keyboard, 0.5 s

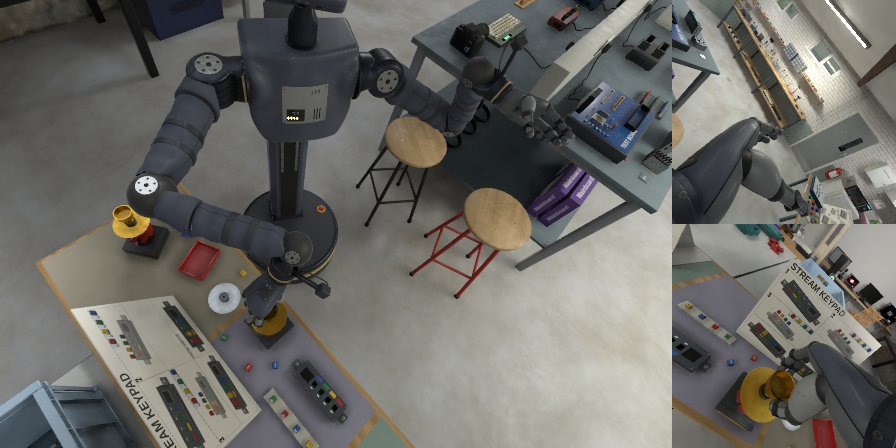R -51 829 186, 1 100 0, -66 1 -75, 38, tips 14 19 124, 24 72 125, 6 71 125, -10 43 56, -22 42 51. L 553 477 520, 17 3 -98, -98 -14 -17, 96, tips 15 12 123, 21 -106 124, 4 -106 125, -13 -107 122, -28 -104 102. Base. Camera 1847, 13 87 47, 99 -14 0

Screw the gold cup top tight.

R> r1 w1 e24 z4 thumb -5 -26 6 index 2 14 3 middle 0 13 3
